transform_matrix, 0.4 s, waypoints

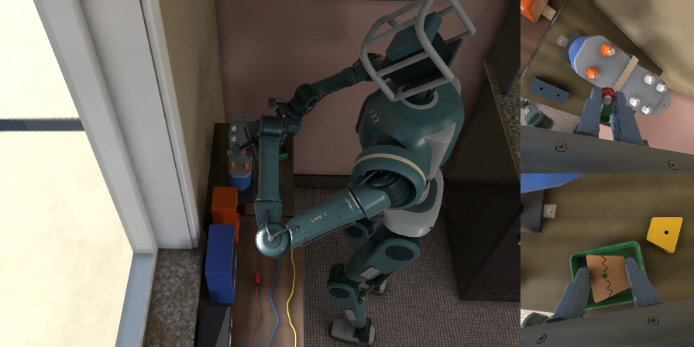R 445 -116 70, 43 27 -86, 52 -85 0, 43. L 454 100 242, 36 -23 -91, 56 -72 40, 14. Base. Camera 91 1076 1529, 19 -57 -80, -95 -31 -1
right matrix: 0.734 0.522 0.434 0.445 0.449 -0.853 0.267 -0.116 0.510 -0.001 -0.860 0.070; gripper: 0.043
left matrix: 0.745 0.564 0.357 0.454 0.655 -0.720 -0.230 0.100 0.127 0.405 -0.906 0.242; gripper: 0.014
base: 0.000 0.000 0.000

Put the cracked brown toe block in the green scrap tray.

right matrix: 0.734 0.522 0.434 0.445 0.448 -0.853 0.267 -0.115 0.510 -0.002 -0.860 0.034; gripper: 0.033
left gripper: 0.000
